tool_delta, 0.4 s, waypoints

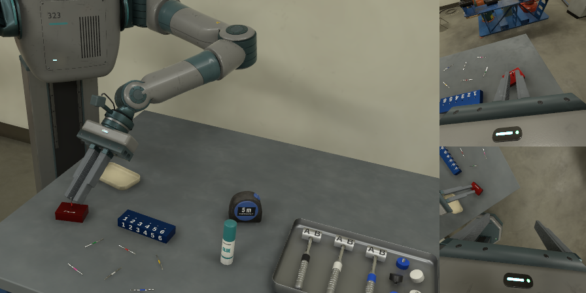R -490 410 831, 0 100 0, -87 0 -50, 128. L -267 634 894, -39 64 -66, -86 0 50, 15. Camera 680, 4 48 88, 100 -7 0

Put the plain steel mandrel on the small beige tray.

R500500500500500500500 L505501496500500500485
